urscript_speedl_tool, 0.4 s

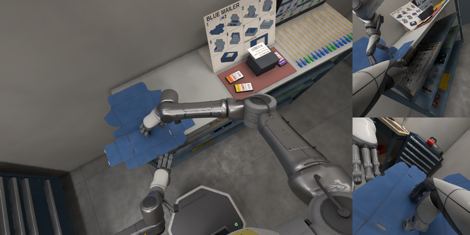R -168 887 281, 0 100 0, -89 0 -45, 60, tips 12 13 134, 25 89 135, 6 88 135, -11 89 131. L -109 932 57, 1 100 10, -11 10 -99, 39, tips 30 -105 101, 29 -155 104, 6 -165 112, -18 -153 110. Base. Camera 1786, -6 93 36, 100 7 0

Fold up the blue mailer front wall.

speedl(in_tool([0.000, 0.000, 0.000, 0.00, 0.00, 0.00]), a=5) # right
rq_move(108) # right
set_thumb([0.000, 0.000, 0.000]) # right
set_index([0.000, -0.003, 0.000]) # right
set_middle([0.000, 0.000, 0.000]) # right
set_ring([0.000, 0.000, 0.000]) # right
speedl(in_tool([-0.034, -0.058, -0.067, 0.00, 0.00, 0.00]), a=5) # left
rq_move(158) # left
set_thumb([0.000, 0.000, 0.000]) # left
set_index([0.000, 0.000, 0.000]) # left
set_middle([-0.003, 0.001, 0.002]) # left
set_ring([0.000, 0.001, -0.003]) # left
set_base([0.000, 0.000, 0.000])
